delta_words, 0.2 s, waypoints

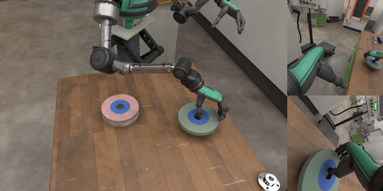R 246 626 570, 7 92 -39, 100 -3 9, 49, tips 18 17 125, 20 82 125, 3 81 125, -12 75 122, -28 76 109. L 377 466 972, -34 66 -67, -85 9 52, 96, tips 15 12 123, 21 -106 124, 4 -106 125, -13 -107 122, -28 -104 102. Camera 678, 0 67 74, 100 0 0

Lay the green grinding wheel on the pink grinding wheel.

R up 27 away 1 tipaway 0 close 15t498535489i500478496m501487497r500500500l500500500 L away 1 tipaway 0
